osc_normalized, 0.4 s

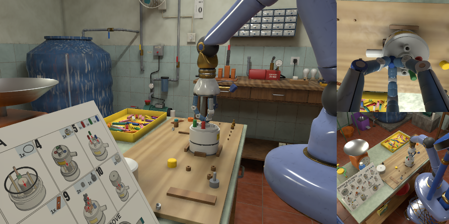R 457 32 126, 0 -4 -100, 17 99 -4, 6, tips 0 -14 145, 8 5 143, -9 5 144. Base. Camera 18 804 371, 60 -76 -25, -78 -62 1

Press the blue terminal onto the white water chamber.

[0.001, 0.004, 0.091, 0.000, 0.000, 0.000, 1.00, 0.000, 0.000, 0.000, 0.000, 0.000, 0.000, 0.000, 0.000, 0.000, 0.000, 0.000, 0.000]
